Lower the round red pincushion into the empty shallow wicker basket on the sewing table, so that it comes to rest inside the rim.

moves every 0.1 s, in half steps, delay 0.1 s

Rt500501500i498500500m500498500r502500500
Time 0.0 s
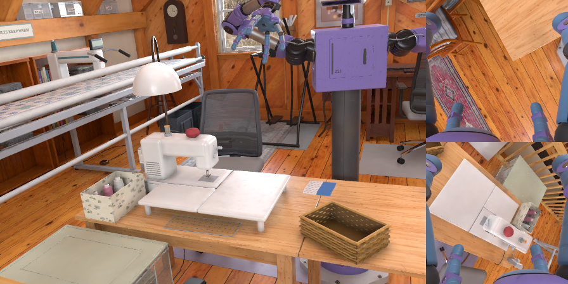C518 R543542678464576447413494550196t500390679i609500679m500609679r391500679 L752576638492591460403501522196t500610679i610500679m500390679r390500679

Rt500505501i492500502m500492502r508500502
Rt500524507i483500505m500483505r517500505
Rt500525507i483500505m500483505r517500505
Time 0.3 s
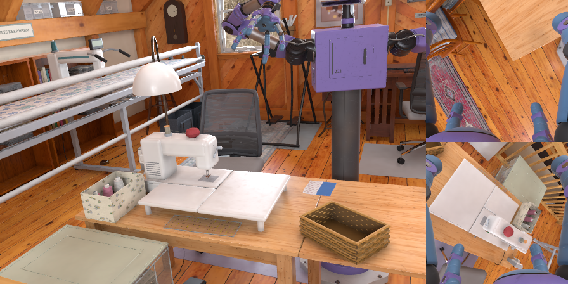C518 R543542678464576447413494550191t500394680i605500680m500605680r395500680 L752576638492591460403501522196t500610679i610500679m500390679r390500679

Rt500521505i483500504m500483504r517500504
Rt500510501i488500502m500483503r512500502
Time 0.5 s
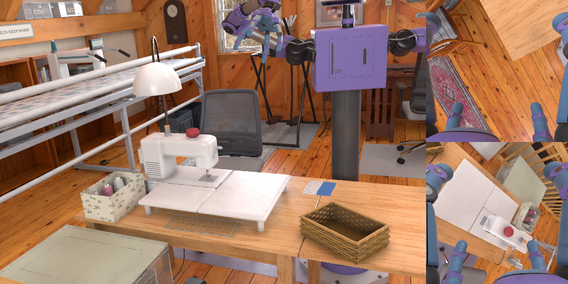C518 R543542678464576447413494550160t500414686i593500684m500593684r407500684 L752576638492591460403501522196t500610679i610500679m500390679r390500679

Rt500506500m500483502
Rt500506499i494500499m500483501r506500499
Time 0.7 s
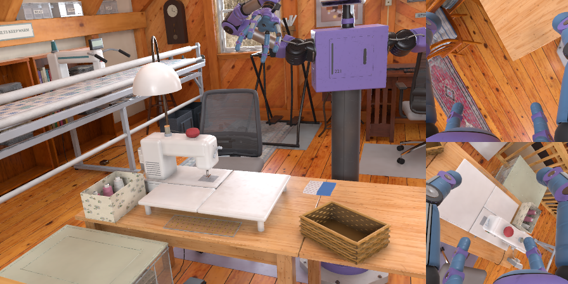C518 R543542678464576447413494550144t500420686i586500685m500583685r414500685 L752576638492591460403501522196t500610679i610500679m500390679r390500679

Rt500507499i495500499m500483500r505500499
Rt500508498i495500499m500483499r505500499
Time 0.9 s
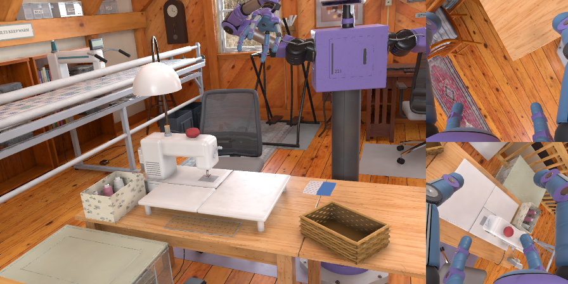C518 R543542678464576447413494550130t500424686i582500684m500573686r418500684 L752576638492591460403501522196t500610679i610500679m500390679r390500679

Rt500509498i494500499m500483499r506500499
Rt500510497i494500499m500483498r506500499
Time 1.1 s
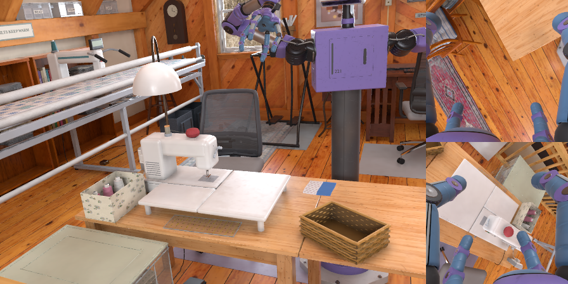C518 R543542678464576447413494550114t500429684i579500684m500562685r421500684 L752576638492591460403501522196t500610679i610500679m500390679r390500679

Rt500511497i494500499m500483497r506500499
Rt500511496i494500499m500484497r506500499
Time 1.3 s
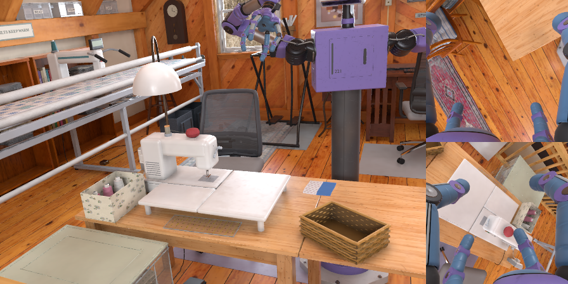C518 R543542678464576447413494550097t500436683i575500683m500552684r425500683 L752576638492591460403501522196t500610679i610500679m500390679r390500679

R500502496t500508497i495500499m500484496r505500499
R498506480499500494500i495500498m500484495r505500498
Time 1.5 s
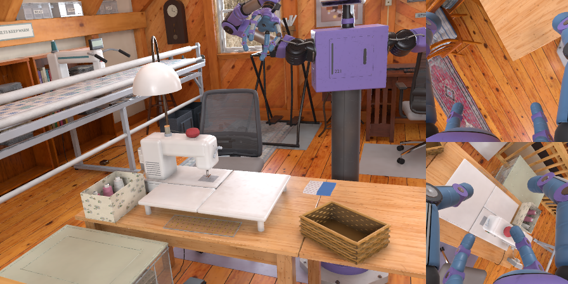C518 R543542678464576447413494550080t500443680i572500682m500542682r428500682 L752576638492591460403501522196t500610679i610500679m500390679r390500679

R494510460499500487500i495500498m500484494r505500498
R490518437499500478500i495500498m500485494r505500498
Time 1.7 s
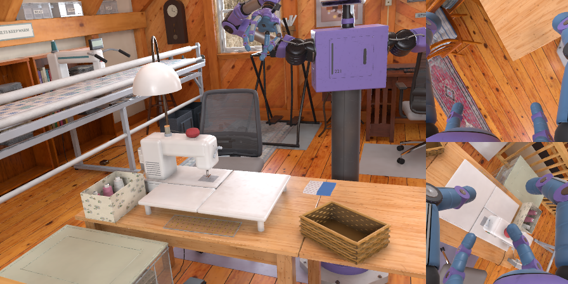C518 R543542675466577446413497550068t500445679i568500681m500532679r432500681 L753576638492591460403501522196t500610679i610500679m500390679r390500679

R488524422497500474500i495500498m500485493r505500498
R487532411494502469500m500486493
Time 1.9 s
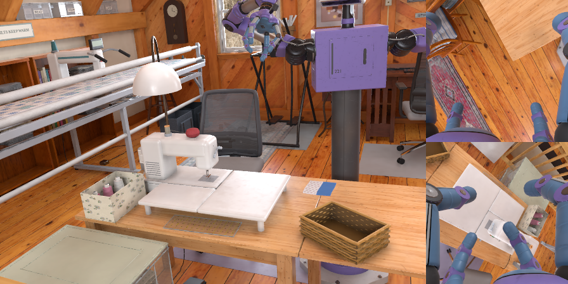C518 R542545668473580447413504550059t500445679i565500680m500523676r435500680 L753576638492591460403501522196t500610679i610500679m500390679r390500679

R486536405495504466500m500486492
R485542403494504464500m500487491
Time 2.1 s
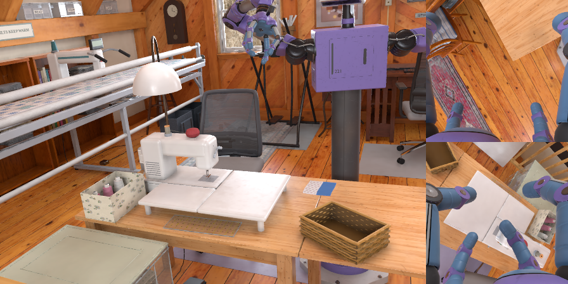C518 R541549658482582446415515551050t500445679i563500679m500515671r437500679 L752576638492591460403501522196t500610679i610500679m500390679r390500679

R484544406495506466500m500487491
R484544417493508467500m500488490
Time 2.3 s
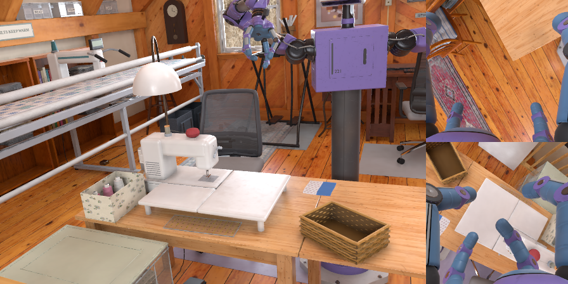C518 R540553648491583445419526552042t500445679i563500679m500507666r437500679 L753576638492591460402501522196t500610679i610500679m500390679r390500679

R486540430493508472500m500488490
R490534446494506478500m500489489
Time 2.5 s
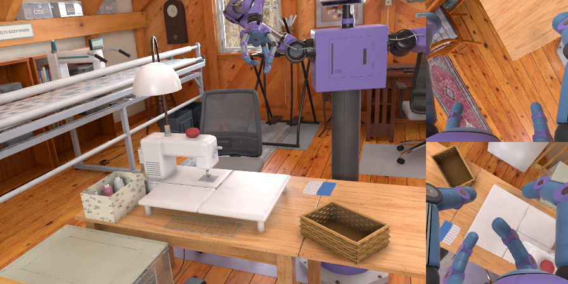C518 R538558640499583444424535555035t500445679i563500679m500499660r437500679 L753576638492591460403501522196t500610679i610500679m500390679r390500679

R492526461497506486500m500489489
R496512481m500490488
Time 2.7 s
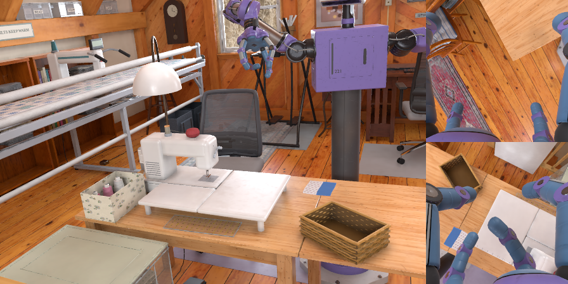C518 R537561635503582443428541556028t500445679i563500679m500492653r437500679 L752576638492591460403501522196t500610679i610500679m500390679r390500679

Rm500491488
R500500500497500499500m500491488
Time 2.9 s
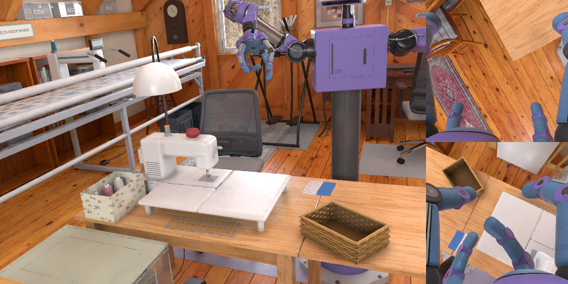C518 R537562633504582443429543557022t500445679i563500679m500486646r437500679 L753576638492591460403501522196t500610679i610500679m500390679r390500679

Rm500492488
Rm500493487
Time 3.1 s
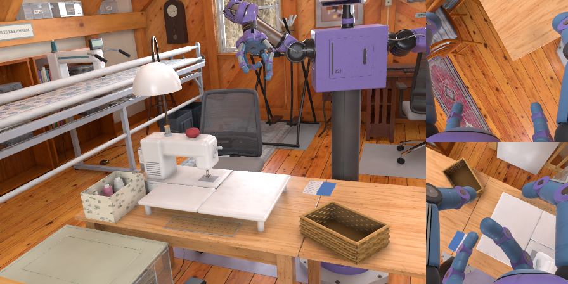C518 R537562633504582442430543556016t500445679i563500679m500481639r437500679 L752576638492591460403501522196t500610679i610500679m500390679r390500679

R499506489500500496500m500493487
R494518473499504489500m500495489
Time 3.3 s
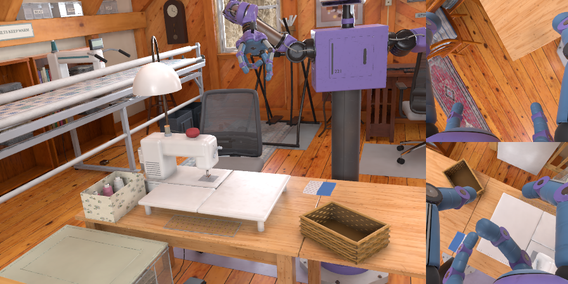C518 R537562633504581442430544556012t500445679i563500679m500477631r437500679 L752576638492591460403501522196t500610679i610500679m500390679r390500679

R491538455499508482500m500497491
R487552441497512474500m500499493
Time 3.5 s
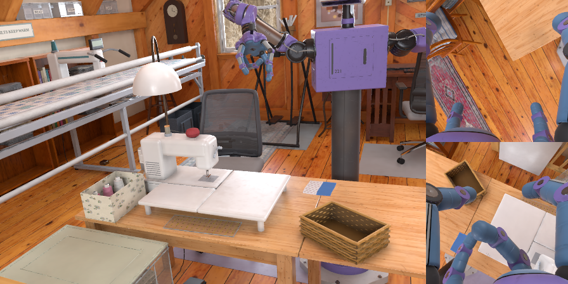C518 R536565630507581442433547557009t500445679i563500679m500473624r437500679 L752576638492591460403501522196t500610679i610500679m500390679r390500679

R485564433495516471500m500500495
R483572429493518467500m500501495
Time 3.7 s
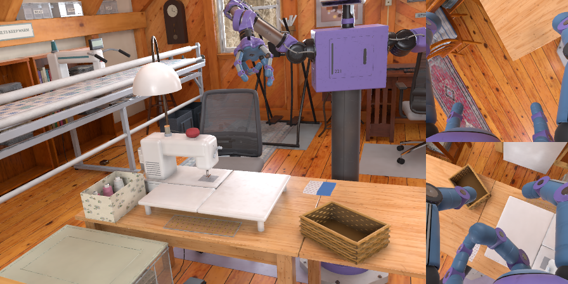C518 R535571623513580441441554560008t500445679i563500679m500473620r437500679 L753576638492591460403501522196t500610679i610500679m500390679r390500679

R484576431493522467500m500501495
R483578434492526470500m500501496
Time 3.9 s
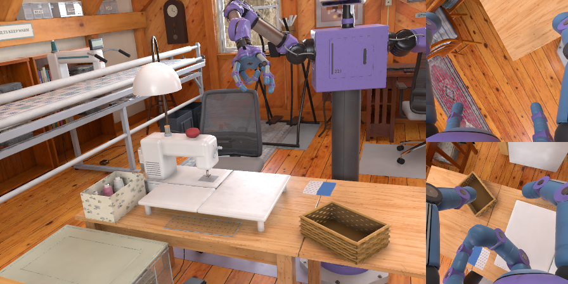C518 R534578616518577438452562562009t500445679i563500679m500473617r437500679 L753576638492591460403501522196t500610679i610500679m500390679r390500679

R486578442492528473500
R486576451493530474500m500500499
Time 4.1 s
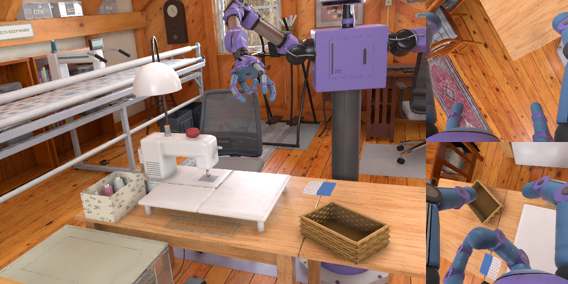C518 R532586609520573435465567565009t500445679i563500679m500474614r437500679 L753576638492591460403501522196t500610679i610500679m500390679r390500679

R484574459492532477500
R483570466494534481500
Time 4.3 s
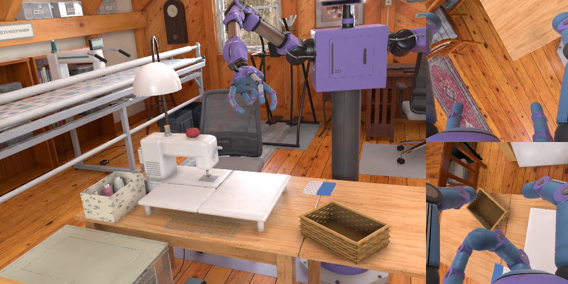C518 R531594604519570431479571567009t500445679i563500679m500474614r437500679 L752576638492591460403501522196t500610679i610500679m500390679r390500679

R482566476495536482500
R482562485493536483500
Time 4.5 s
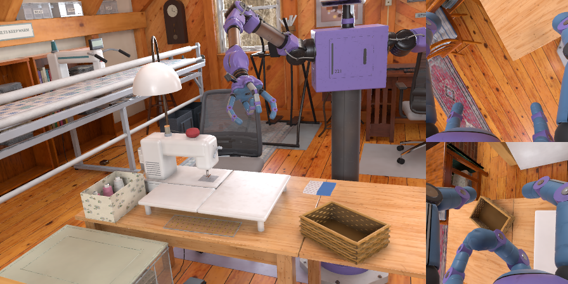C518 R529601600516568428492574567009t500445679i563500679m500474614r437500679 L753576638492591460403501522196t500610679i610500679m500390679r390500679

R483560491494536485500
R483556498497538486500
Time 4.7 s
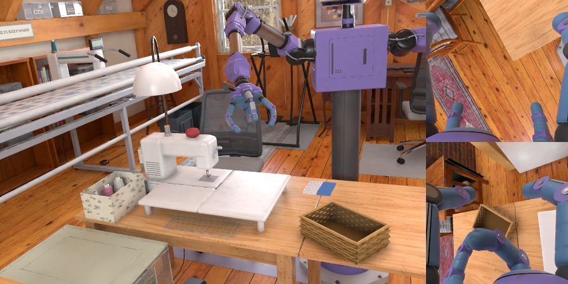C518 R527608599510565425506575566009t500445679i563500679m500474614r437500679 L752576638492591460403501522196t500610679i610500679m500390679r390500679

R483550503497538486500
R484544509496538489500
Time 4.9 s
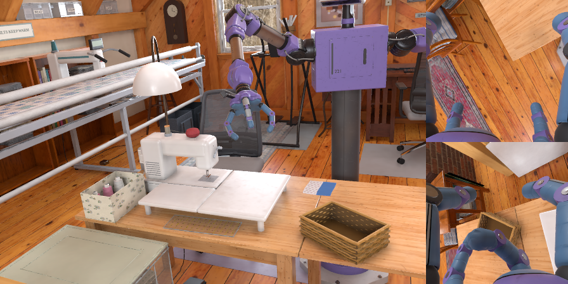C518 R524613599503564423519575563009t500445679i563500679m500474614r437500679 L753576638492591460403501522196t500610679i610500679m500390679r390500679

R483540514497540490500
R483536519498540492500
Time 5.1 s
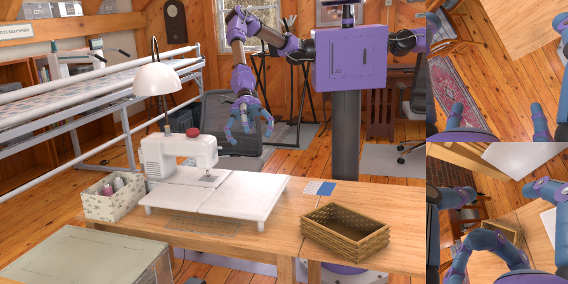C518 R522618600495563422530575559009t500445679i563500679m500474614r437500679 L752576638492591460403501522196t500610679i610500679m500390679r390500679

R481532524498540492500
R480530530499540494500
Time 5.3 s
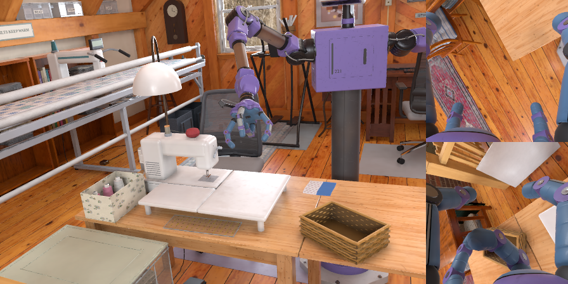C518 R520621602486563423541574553009t500445679i563500679m500474614r437500679 L753576638492591460403501522196t500610679i610500679m500390679r390500679

R477524533500538496500
R476518539501538497500
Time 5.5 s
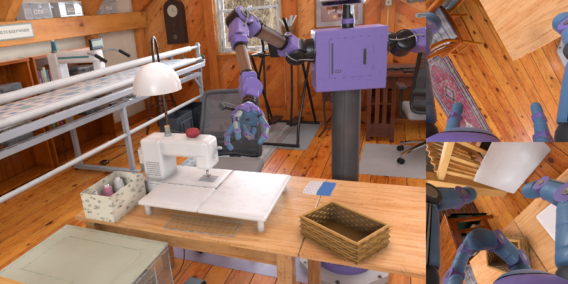C518 R517624605477563425550573546009t500445679i563500679m500474614r437500679 L752576638492591460403501522196t500610679i610500679m500390679r390500679

R474514544501540497500
R473512550502542499500
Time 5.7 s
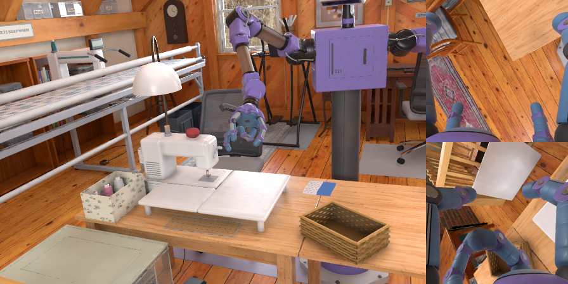C518 R514626610468563429557573538009t500445679i563500679m500474614r437500679 L752576638492591460403501522196t500610679i610500679m500390679r390500679

R470508553504540500500
R469506556507540501500
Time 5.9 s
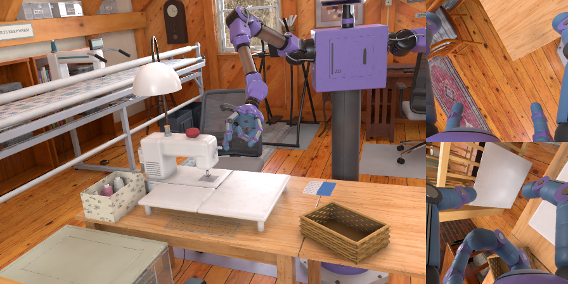C518 R511627615458563435563572530009t500445679i563500679m500474614r437500679 L752576638491591460403501522196t500610679i610500679m500390679r390500679

R466502558507540501500
R465500561508540502500
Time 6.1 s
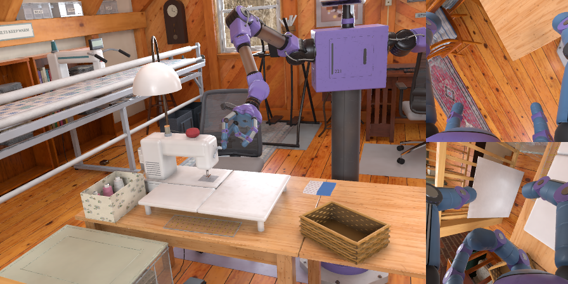C518 R507628622450565443567571522009t500445679i563500679m500474614r437500679 L752576638491591460403501522196t500610679i610500679m500390679r390500679

R463498564510540501500
R464498566510540501500
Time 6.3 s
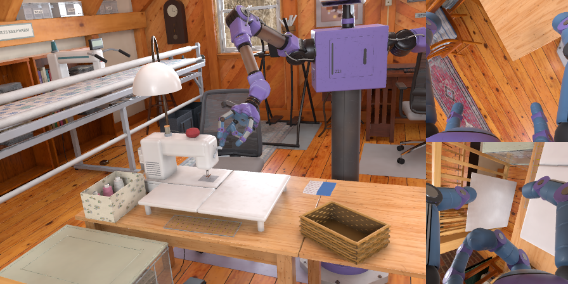C518 R503628629442566452569571515009t500445679i563500679m500474614r437500679 L752576638491591460403501522196t500610679i610500679m500390679r390500679

R465494568510540501500
R463492569512540500500
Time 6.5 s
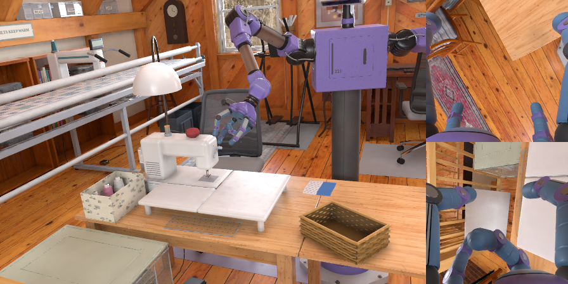C518 R499628636436567463570571507009t500445679i563500679m500474614r437500679 L752576638491591460403501522196t500610679i610500679m500390679r390500679

R462492567512540500500
R461490565512542500500
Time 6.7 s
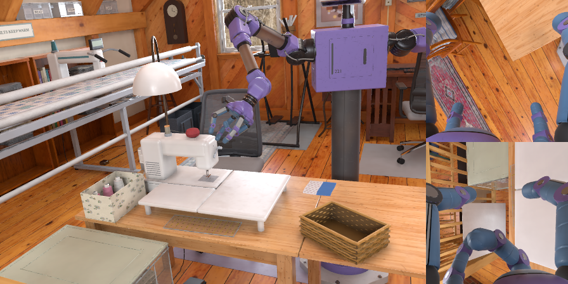C518 R495627644432569475571570500009t500445679i563500679m500474614r437500679 L752576638491591460403501522196t500610679i610500679m500390679r390500679

R462488567512542500500
R462488567510540501500
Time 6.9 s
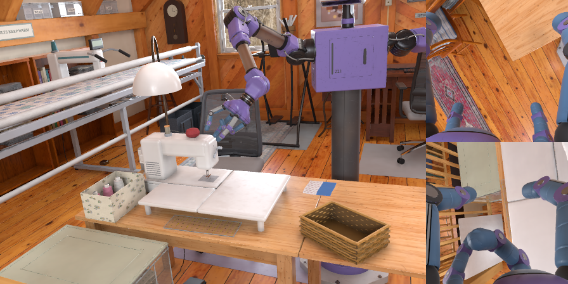C518 R491626652429570487571570492009t500445679i563500679m500474614r437500679 L752576638491591460403501522196t500610679i610500679m500390679r390500679

R462488567510540501500
R460486568509542500500
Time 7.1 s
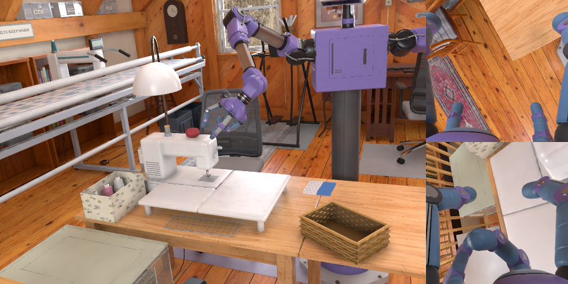C518 R487625659428570499569571484009t500445679i563500679m500474614r437500679 L752576638491591460403501522196t500610679i610500679m500390679r390500679

R459484566509542500500
R460486568510540501500
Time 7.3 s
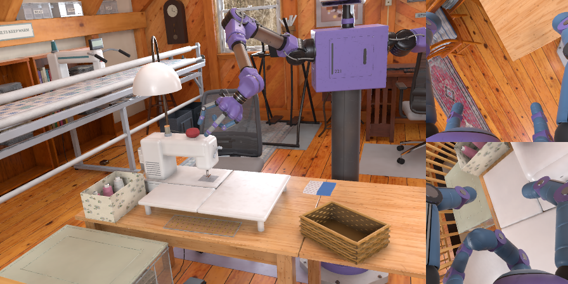C518 R483624667430570512566571476009t500445679i563500679m500474614r437500679 L752576638491591460403501522196t500610679i610500679m500390679r390500679

R462488567510540501500
R461488570508540502500
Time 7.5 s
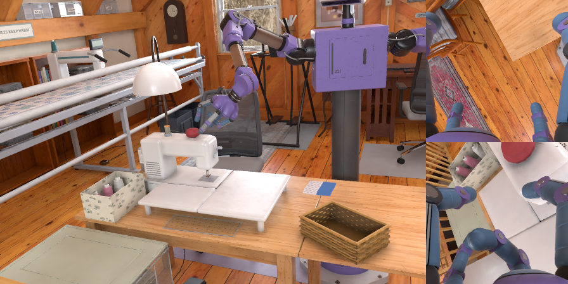C518 R479622675432569524562572469009t500445679i563500679m500474614r437500679 L752576638491591460403501522196t500610679i610500679m500390679r390500679

R462488567508538502500
R466488562508536502500
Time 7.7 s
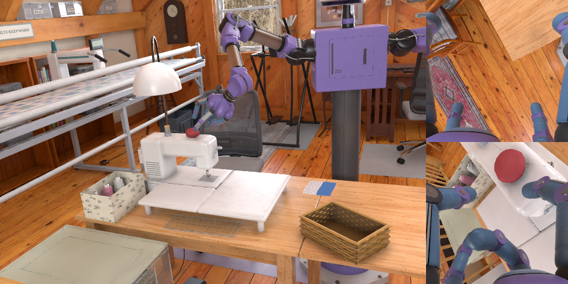C518 R475621682436568535557573463009t500445679i563500679m500474614r437500679 L752576638491591460403500522196t500610679i610500679m500390679r390500679

R474490551508530502500
R480494541508522502500
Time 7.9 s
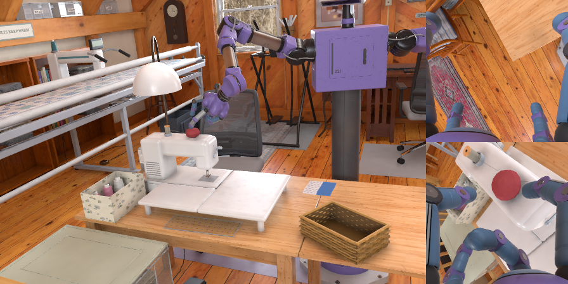C518 R472620689440567544552574458009t500445679i563500679m500474614r437500679 L752576638491591460403500522196t500610679i610500679m500390679r390500679

R487496526505514502500
hold
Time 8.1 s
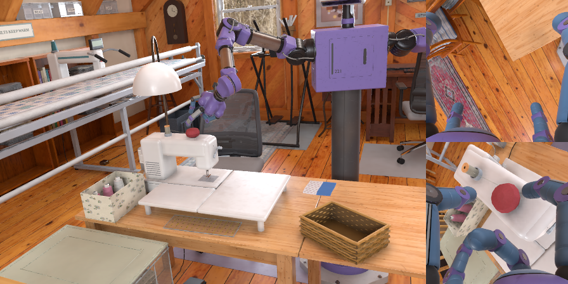C518 R471620693443566550549575456009t500445679i563500679m500474614r437500679 L752576638491591460403501522196t500610679i610500679m500390679r390500679

hold
hold
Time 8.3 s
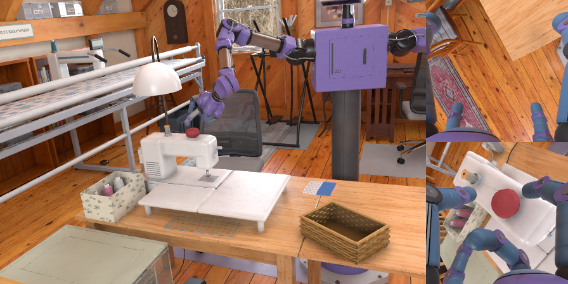C518 R470619694444566551548576456009t500445679i563500679m500474614r437500679 L752576638491591460403501522196t500610679i610500679m500390679r390500679

R498502501
R492514507
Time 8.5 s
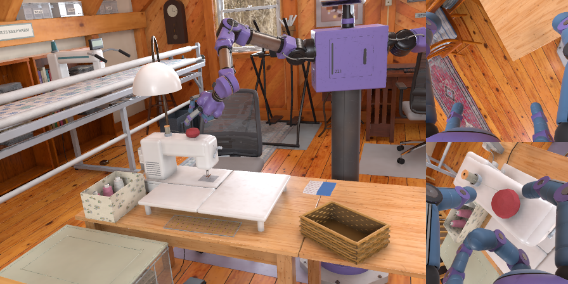C518 R470619694444565551548576456009t500445679i563500679m500474614r437500679 L752576638492591460403501522196t500610679i610500679m500390679r390500679

R487530514
R480544522
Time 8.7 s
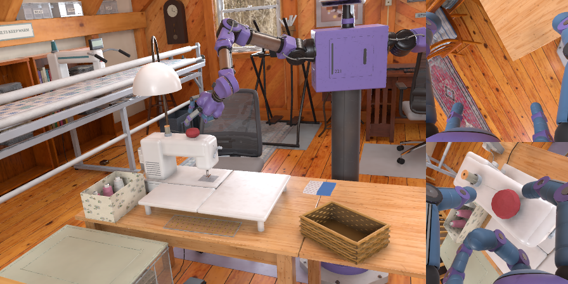C518 R469621694444565551548576456009t500445679i563500679m500474614r437500679 L753576638491591460403501522196t500610679i610500679m500390679r390500679

R477552524
R479550523
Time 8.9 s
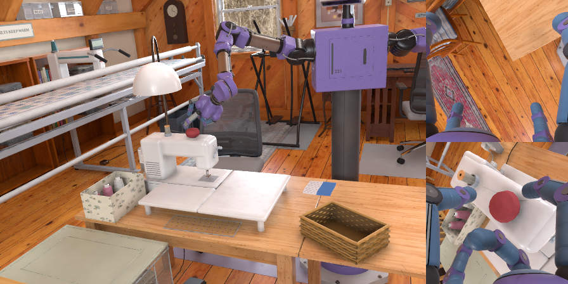C518 R467626697444565551548576456009t500445679i563500679m500474614r437500679 L752576638491591460403501522196t500610679i610500679m500390679r390500679

R481542520501500502500
R485530515
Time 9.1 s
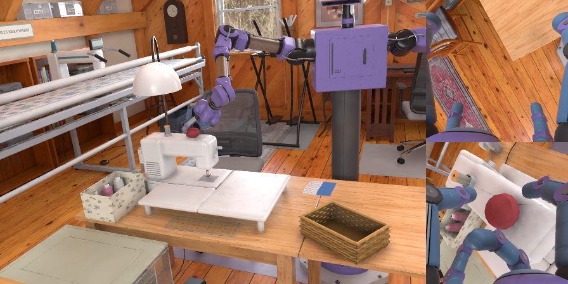C518 R465632699444565551548576456009t500445679i563500679m500474614r437500679 L752576638491591460403501522196t500610679i610500679m500390679r390500679

R490520510
R496510505
